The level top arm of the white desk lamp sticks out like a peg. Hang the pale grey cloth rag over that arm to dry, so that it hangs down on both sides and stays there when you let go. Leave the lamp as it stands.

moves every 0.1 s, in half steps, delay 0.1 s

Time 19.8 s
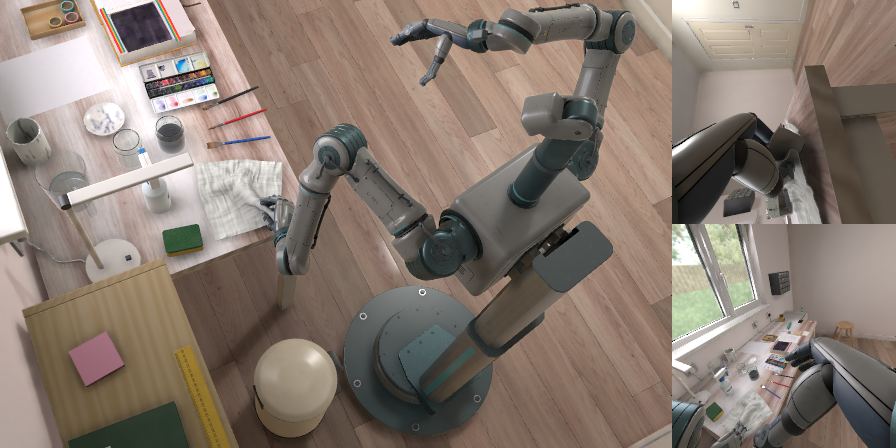C564 R565783478438571465448497586093t515490622i521603619m504605623r487605619l472601598e681785509 L495908450435561547452516414004t516460619i521443622m504439622r488443620l472441607e532804435

L485426519522478491500
L483418522524476489500t500499500r500502500l500502500
L483416522524474489500t500498500i500501500m500501501
L483418522524476491500r500501500l500501500
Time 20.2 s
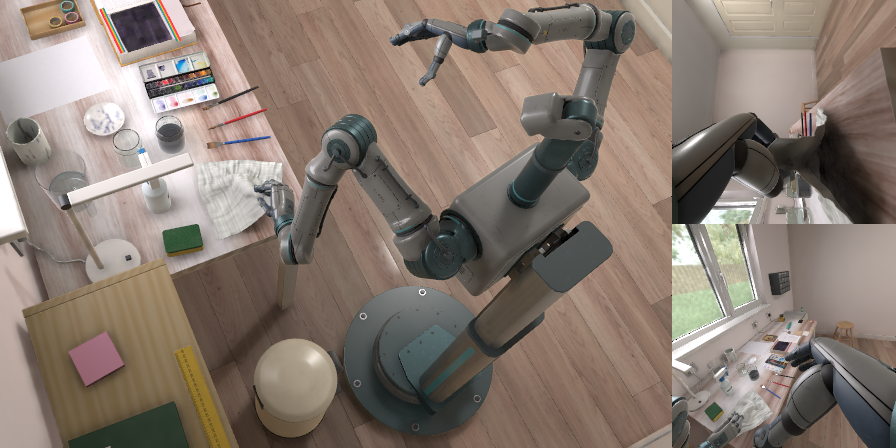C564 R565783478438571465448497586093t515490622i521603619m504605623r487605619l472601598e681785509 L492892454432558545468532411004t516461620i521444621m504441622r488446620l472444607e535791433

L483416520524476491500t500497499i500502499m500502500r500501500l500501500
L482416518524474491500t499500502i500504499m500504500r500505500l500504499
L483418513524474491500t499499502i500503499m500505500r500502500l500502500
L488440508519482492500i500501500
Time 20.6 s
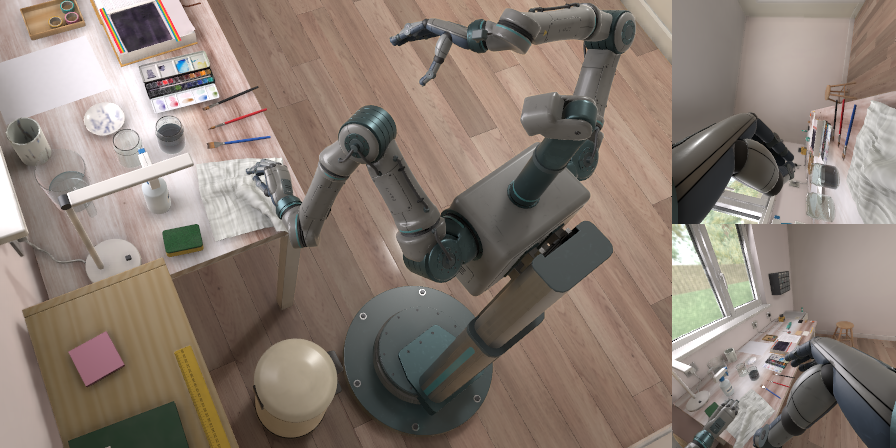C564 R565783478438571465448497586093t515490622i521603619m504605623r487605619l472601598e681785509 L488873458428556542489550414000t516459620i521446621m504443622r488447620l472446607e543777428

L494474502t500496500i500501499m500504500
L498496501t501495498i500502499m500501499
Lt501491496i500505498m500502499
Lt501489495i500507498m500502499
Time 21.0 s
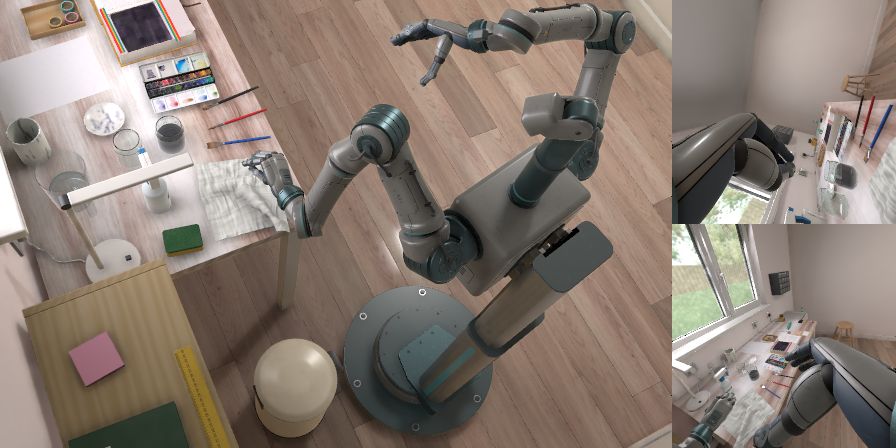C564 R565783478438571465448497586093t515490622i521603619m504605623r487605619l472601598e681785509 L486865459427555540497557418000t515458622i521447620m504448623r488449620l472446607e546772424

Lt500497498i500503499m500499500
L501506498496504501500t500501500i499500500m500497501r500497500l499498500
L503520497489512505500t500514502i500487503m500488502r499488502l498489501
L505532494484520509500t500529502i500477503m500473502r499472502l498471499
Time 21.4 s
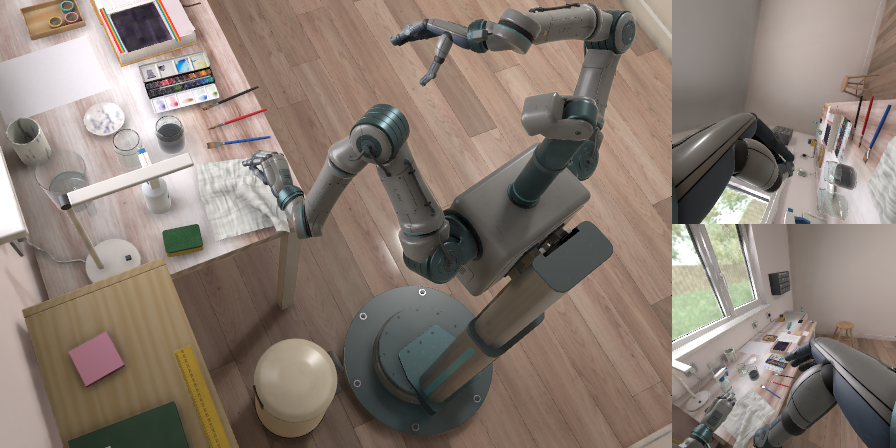C564 R565783478438571465448497586093t515490622i521603619m504605623r487605619l472601598e681785509 L486866459427555541496556417000t515457621i521447621m504447622r488448620l472446607e546772425

L507538494480524510500t500534501i500473502m500471500r500470500l499469498
L506540492478524511500t500526500i500477500l501477497
L507540494478526511500t500514499i500485499m500487498r501491498
L507540494478526511500t500505499i500492499r500493499l502495498
